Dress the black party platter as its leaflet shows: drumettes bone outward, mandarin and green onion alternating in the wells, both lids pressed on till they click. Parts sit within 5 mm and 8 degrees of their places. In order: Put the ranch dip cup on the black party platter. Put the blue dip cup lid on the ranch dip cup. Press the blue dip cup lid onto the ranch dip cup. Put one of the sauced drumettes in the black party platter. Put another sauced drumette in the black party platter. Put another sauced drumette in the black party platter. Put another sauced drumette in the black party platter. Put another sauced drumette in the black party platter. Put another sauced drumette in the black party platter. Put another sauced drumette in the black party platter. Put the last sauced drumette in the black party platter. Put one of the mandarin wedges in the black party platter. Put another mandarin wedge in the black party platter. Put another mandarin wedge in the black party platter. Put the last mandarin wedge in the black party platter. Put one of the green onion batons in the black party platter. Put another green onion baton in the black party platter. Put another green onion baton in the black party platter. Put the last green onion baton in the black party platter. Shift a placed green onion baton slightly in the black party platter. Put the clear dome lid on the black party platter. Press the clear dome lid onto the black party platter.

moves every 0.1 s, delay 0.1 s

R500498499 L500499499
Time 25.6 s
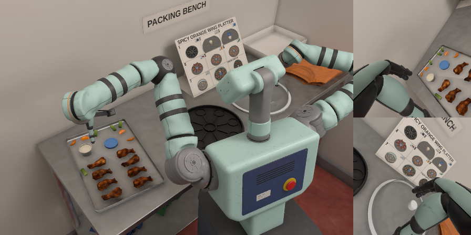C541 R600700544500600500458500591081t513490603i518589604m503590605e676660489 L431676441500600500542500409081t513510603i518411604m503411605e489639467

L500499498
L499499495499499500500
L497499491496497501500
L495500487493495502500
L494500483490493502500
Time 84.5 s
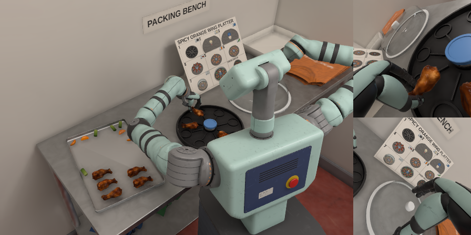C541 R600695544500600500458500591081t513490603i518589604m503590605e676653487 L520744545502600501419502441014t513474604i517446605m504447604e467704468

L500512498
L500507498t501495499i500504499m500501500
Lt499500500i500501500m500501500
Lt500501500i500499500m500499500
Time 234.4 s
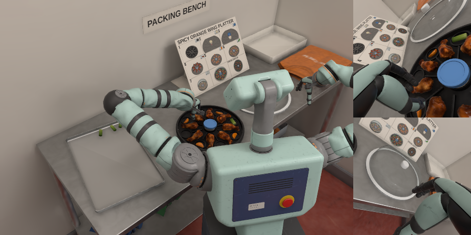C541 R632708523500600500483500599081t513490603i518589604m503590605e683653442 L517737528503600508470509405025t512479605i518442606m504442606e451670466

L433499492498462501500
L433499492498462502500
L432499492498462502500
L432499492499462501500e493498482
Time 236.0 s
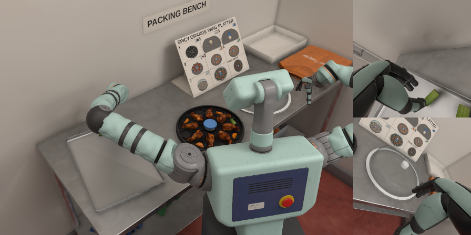C541 R632708523500600500483500599081t513490603i518589604m503590605e683653442 L415741517497600499599503511025t513479605i518442606m504442606e440672449

L500498499500500500500
hold
hold
hold
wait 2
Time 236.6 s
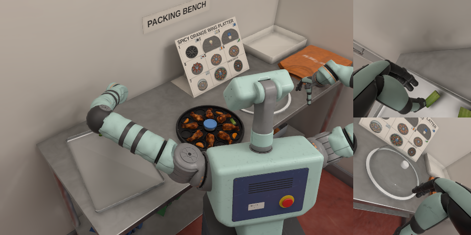C541 R632708523500600500483500599081t513490603i518589604m503590605e683653442 L414741517497600499599504513025t513479605i518442606m504442606e440672449

L502498499
hold
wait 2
L500507500500501500500
L500515500
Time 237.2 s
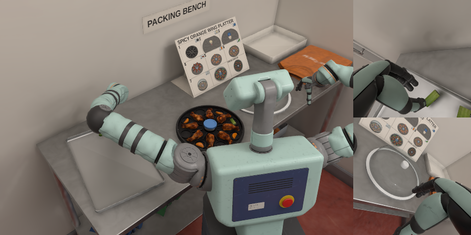C541 R632708523500600500483500599081t513490603i518589604m503590605e683653442 L415741517497600499599504513025t513479605i518442606m504442606e440672449

L501518499500501500500
L501517499
L500514499
L500509499t500496500i500504500m500504500
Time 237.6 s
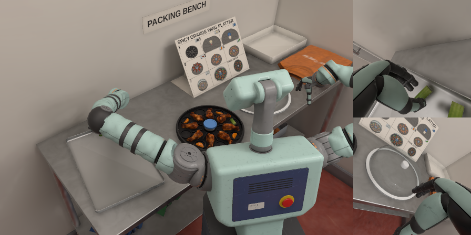C541 R632708523500600500483500599081t513490603i518589604m503590605e683653442 L415749517497600499599504512025t513479605i518442606m504442606e440675451

L501504499t500494500i500507500m500506500
Lt500494500
Lt500494500i500506500m500506500
Lt500494500
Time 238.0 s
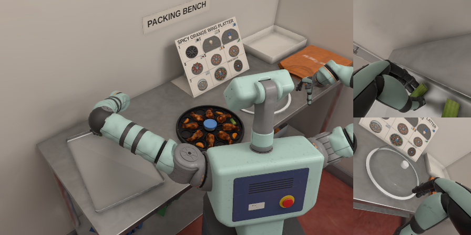C541 R632708523500600500483500599081t513490603i518589604m503590605e683653442 L415751517497600499599503512018t512476605i518446606m504446606e440676452

Lt501495499i500504499m500502499
Lt501491497i500506497m500502498
Lt501490496i500507497m500502498
Lt501489497
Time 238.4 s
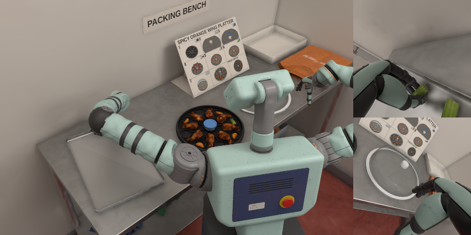C541 R632708523500600500483500599081t513490603i518589604m503590605e683653442 L415751517497600499599503512011t512474605i518450606m504449605e440676452

Lt501489497m500503499
Li499507498
hold
hold
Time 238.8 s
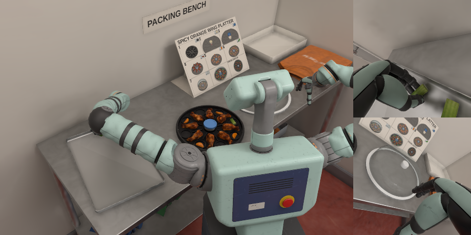C541 R632708523500600500483500599081t513490603i518589604m503590605e683653442 L415751518497600499599503512010t512473604i518451605m503450605e440676452

L500494499
L501488499500501500500
L509477502500503500500
L520469504500506501500
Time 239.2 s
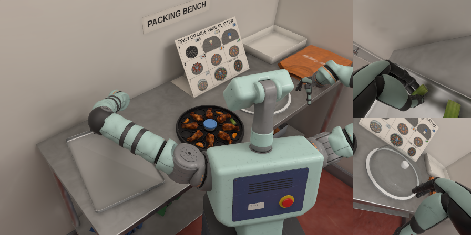C541 R632708523500600500483500599081t513490603i518589604m503590605e683653442 L415749518497600499599503511010t512473604i518451605m503450605e440676451

L534471509500511501500
L547477513500516501500
L557486516500519501500e510488512
L562494518500521501500
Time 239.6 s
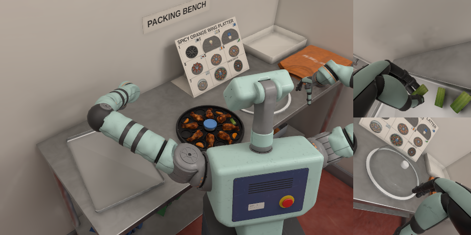C541 R632708523500600500483500599081t513490603i518589604m503590605e683653442 L426739521495600500600505498010t512473604i518451605m503450605e441671450

L564498518500522501500
L564499518500522500500
L564499518500522500500
L564499518500522500500
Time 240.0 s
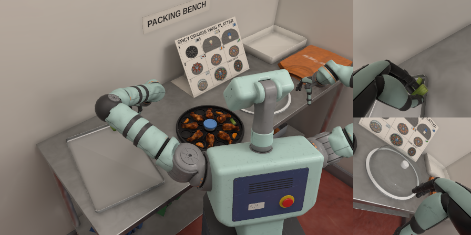C541 R632708523500600500483500599081t513490603i518589604m503590605e683653442 L457737530493600502593507463010t512473604i518451605m503450605e447668459

L564499518501522500500
L563499518501522500500
L563499518501522500500e527502528
L564499518501522500500e528503527
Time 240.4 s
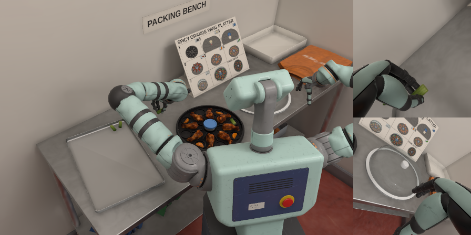C541 R632708523500600500483500599081t513490603i518589604m503590605e683653442 L485737538493600505575508434010t512473604i518451605m503450605e456667471

L564499518501522500500e529505526
L562500517501521500500e530508524
L556503516501519499500e526512521
L547506514502517499500e524513518
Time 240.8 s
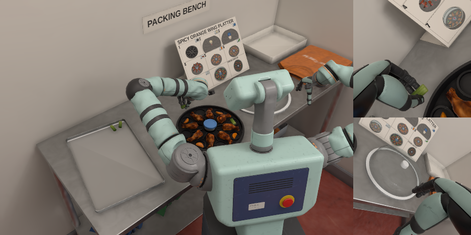C541 R632708523500600500483500599081t513490603i518589604m503590605e683653442 L513737546494600507550510414010t512473604i518451605m503450605e470669482

L532507509502512499500
L519505505501507499500
L509503502500504499500
hold
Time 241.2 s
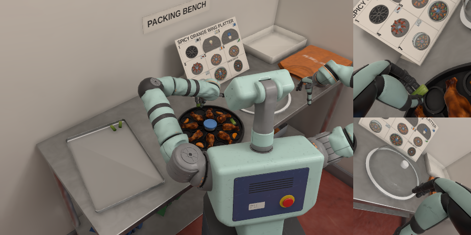C541 R633708523500600500483500599081t513490603i518589604m503590605e683653442 L529740551496599509533510406010t512473604i518451605m503450605e478673487

hold
hold
hold
hold
L498498498
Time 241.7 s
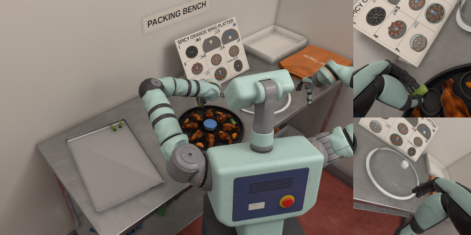C541 R632708523500600500483500599081t513490603i518589604m503590605e683653442 L529740551496599509532510406010t512473604i518451605m503450605e478673488

hold
hold
hold
L498507500501498500500
L497515500501495500500
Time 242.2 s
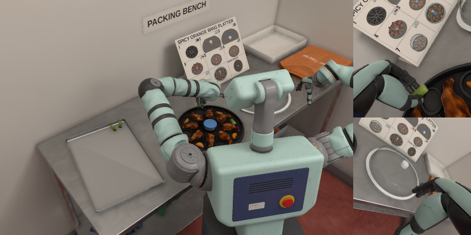C541 R632708523500600500483500599081t513490603i518589604m503590605e683653442 L529740551496599509532510406010t512473604i518451605m503450605e478673487

L497518500500496500500
L498518499500498500500
L499514499
L499509498500499500500t501492497i500505498m500502499
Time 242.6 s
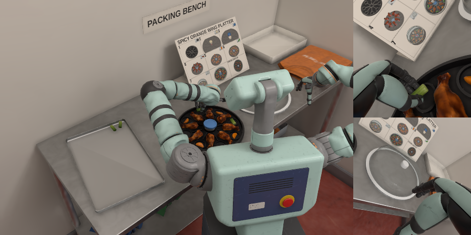C541 R632708523500600500483500599081t513490603i518589604m503590605e683653442 L528748552496599510537511408010t512473604i518451605m503450605e479678489

L499504498t500497499i500502499m500501500
Lt500501500i500499500m500499500
Lt500501500i500499500
Lt500502500i500498500m500498500
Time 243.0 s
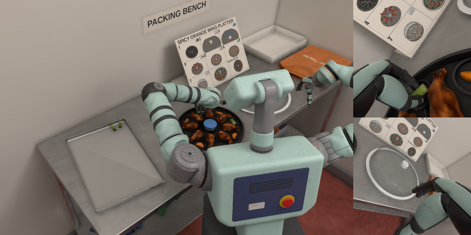C541 R632708523500600500483500599081t513490603i518589604m503590605e683653442 L528751551496599509538510408011t512473604i518450605m503449605e480679490

Lt500503500i500498500m500497500
Lt500504500i500497500m500497500
Lt500504500
Lt500504501
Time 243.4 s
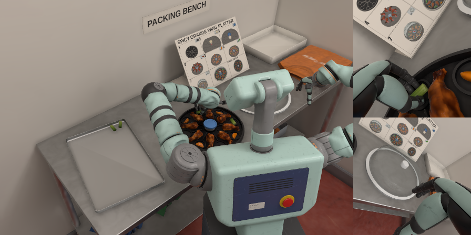C541 R632708523500600500483500599081t513490603i518589604m503590605e683653442 L528751551496599509538510408016t512475604i518447605m503446605e480679490

hold
Lt500503501
hold
Lt500503500
L500498499
L500494499t501503500
L499489499
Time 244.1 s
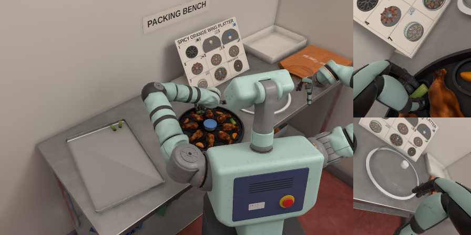C541 R632708523500600500483500599081t513490603i518589604m503590605e683653442 L528751551496599509538510408020t512478604i518446605m503445605e480679490

L499480499t501500500i500499500
L500475498t500498500
L500478498t500497500
L499485499
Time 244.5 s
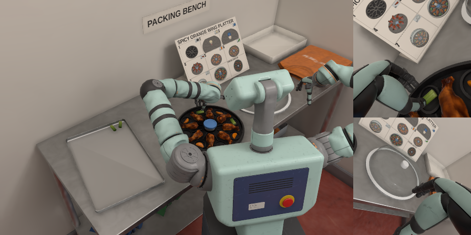C541 R632708523500600500483500599081t513490603i518589604m503590605e683653442 L528743551496599510538511408021t513478605i518445605m503445605e479675489

L499492499
L499497499
hold
hold
R500497498 L500497499
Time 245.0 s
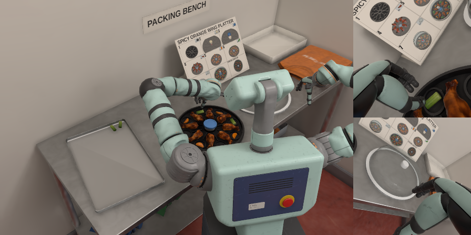C541 R632708523500600500483500599081t513490603i518589604m503590605e683653442 L528740551496599509538510408019t513477605i518445605m503445605e479673488

R500491497e501495501 L500491498501500500500e499500499
R500482497501500500500e502486501 L499481498e496499496
R500476496e503480502 L499475498e497497494
R500475496e504480505 L499475497e498498495
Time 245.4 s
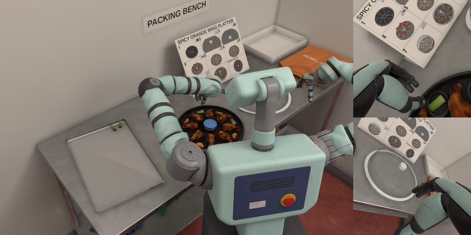C541 R633704523500600500483500599081t513490603i518589604m503590605e683650441 L528736552495599510538511408019t513477605i518445605m503445605e478672487

R500479499e504483508 L500480498e499501495
R499485501e504486509 L499487501e500504496
R499494501499500500500e502492508 L499497501e499512498
R499500501 L499501500e498513500
